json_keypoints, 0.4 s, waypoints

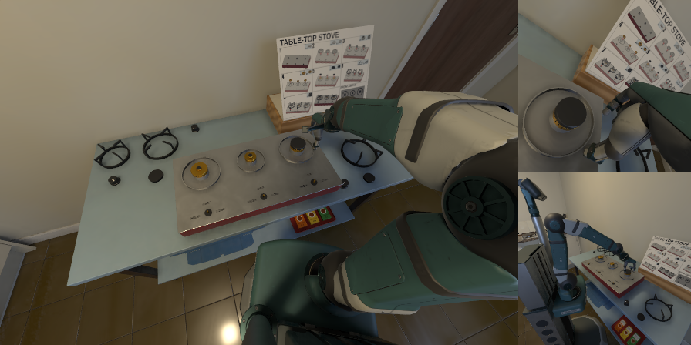R 501 53 159, 0 -1 -100, 100 10 0, 39, tips 15 9 125, 15 83 126, 6 44 74. Base. Camera 9 183 658, 54 8 -84, 14 -99 0
{"arm": {"points": [500.8, 53.9, 279.4, 471.4, 50.1, 159.4, 530.6, 55.8, 159.4], "thumb": [14.9, 9.2, 124.5], "index": [15.3, 83.5, 125.7], "middle": [6.4, 43.8, 73.9]}, "base": [0.0, 0.0, 0.000]}

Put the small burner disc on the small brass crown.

{"arm": {"points": [487.4, -47.1, 254.4, 460.7, -44.7, 134.3, 514.6, -52.2, 134.5], "thumb": [14.9, 12.2, 124.5], "index": [15.3, 80.2, 125.7], "middle": [6.4, 44.0, 74.1]}, "base": [0.1, 0.0, 0.000]}
